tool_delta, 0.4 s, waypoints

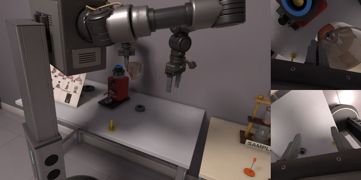R 200 356 829, 0 100 0, -64 0 -77, 67. L -34 399 1259, 6 100 0, 99 -6 9, 3. Base. Camera 703, 3 42 91, 100 -6 0

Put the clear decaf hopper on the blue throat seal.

R500500500 L574462402500500500497 B500500500
